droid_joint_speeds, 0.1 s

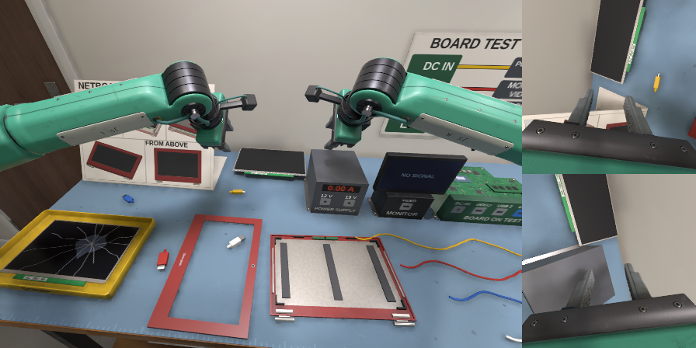R joints 98 44 -81 110 -114 81 -18, 662 -172 1031, 64 8 -76, 77 -12 63, 47. L joints 100 36 -84 108 -112 77 -23, 657 91 1025, 62 -17 -77, -77 7 -64, 47. Torso joints 506. Base. Head 0 38. Camera 142 0 1310, 79 1 -61, 1 -100 0

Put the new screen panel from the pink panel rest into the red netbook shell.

[0.07, -0.36, -0.09, -0.68, 0.41, 0.31, -0.39, 0.57, 0.07, -0.32, -0.09, -0.65, 0.41, 0.30, -0.43, 0.57, 0.001, 0.000, 0.000, 0.00, 0.00, 0.00]
